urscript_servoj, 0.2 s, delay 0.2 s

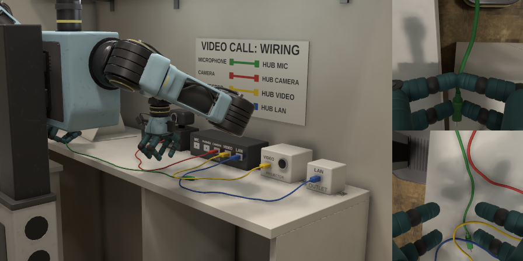R joints 61 25 -81 121 66 -100 81, 314 -21 909, -1 0 -100, 98 21 -1, 35, tips 19 -26 110, 19 26 110, -19 26 110, -19 -26 110. L joints 23 123 -65 136 87 -42 23, 232 428 887, 0 0 -100, -100 0 0, 0, tips 19 5 108, 19 -6 108, -19 -11 107, -19 10 107. Torso joints 722. Base. Camera -564 -1172 1297, 65 73 -20, 75 -66 0
servoj([1.0668, 0.4280, -1.4139, 2.1171, 1.1486, -1.7463, 1.4080]) # right
rq_move(175) # right
set_thumb([0.019, -0.026, 0.110]) # right
set_index([0.019, 0.026, 0.110]) # right
set_middle([-0.019, 0.026, 0.110]) # right
set_ring([-0.019, -0.026, 0.110]) # right
servoj([0.3939, 2.1527, -1.1393, 2.3789, 1.5132, -0.7340, 0.3957]) # left
rq_move(255) # left
set_thumb([0.019, 0.005, 0.108]) # left
set_index([0.019, -0.006, 0.108]) # left
set_middle([-0.019, -0.011, 0.107]) # left
set_ring([-0.019, 0.010, 0.107]) # left
set_torso([0.722])
set_base([0.000, 0.000, 0.0000])

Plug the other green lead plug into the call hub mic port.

servoj([1.0607, 0.3585, -1.4330, 2.0638, 1.1265, -1.7411, 1.4218]) # right
set_middle([-0.019, 0.025, 0.110]) # right
servoj([0.4380, 2.2421, -1.3025, 2.2363, 1.7188, -0.6496, 0.0249]) # left
set_thumb([0.019, -0.008, 0.096]) # left
set_index([0.019, 0.012, 0.089]) # left
set_middle([-0.019, 0.008, 0.090]) # left
set_ring([-0.019, -0.008, 0.090]) # left
